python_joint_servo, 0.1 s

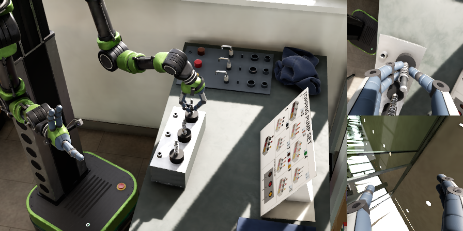R joints 21 -18 142 3 -30 -3, 491 -374 532, 68 -24 69, -65 24 72, 126, tips 0 -75 146, 12 74 147, -12 74 147. L joints -6 6 111 -20 -85 -150, 535 210 167, -4 -2 -100, 88 48 -4, 8, tips 0 14 145, 12 -11 146, -12 -11 146. Torso joints 695. Base. Camera 1275 -983 1551, -40 58 -71, 84 55 -3
right.servo_j([0.373, -0.309, 2.475, 0.052, -0.525, -0.046])
right.gripper.move(0.126)
right.move_thumb(0.000, -0.075, 0.146)
right.move_index(0.012, 0.074, 0.147)
right.move_middle(-0.012, 0.074, 0.147)
left.servo_j([-0.099, 0.113, 1.939, -0.350, -1.488, -2.618])
left.gripper.move(0.008)
left.move_thumb(0.000, 0.014, 0.145)
left.move_index(0.012, -0.011, 0.146)
left.move_middle(-0.012, -0.011, 0.146)
torso.move(0.695)
base.move(0.000, 0.000, 0.000)

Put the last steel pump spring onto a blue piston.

left.servo_j([-0.098, 0.111, 1.940, -0.349, -1.486, -2.618])
left.gripper.move(0.000)
left.move_thumb(0.000, 0.009, 0.143)
left.move_index(0.012, -0.006, 0.144)
left.move_middle(-0.012, -0.008, 0.145)
